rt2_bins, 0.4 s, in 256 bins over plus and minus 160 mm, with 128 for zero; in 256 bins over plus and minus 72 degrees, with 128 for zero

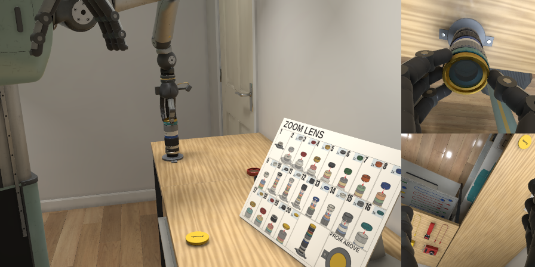R 515 45 1348, 0 0 -100, 0 100 0, 126, tips 0 -75 145, 23 74 147, 0 74 147, -23 74 147. L -127 678 1021, 0 -1 -100, 90 -43 0, 48, tips 0 30 145, 23 -26 146, 0 -35 147, -23 -26 146. Base. Camera 1231 -270 1363, -75 61 -24, 64 77 -5

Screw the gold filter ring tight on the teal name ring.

0 128 128 128 128 128 128 0 128 128 128 128 128 128 128 128 128 128 128 128 127 128 128 128 128 92 189 128 128 128 128 128 128 128 128 128 128 128 128 128 128 128
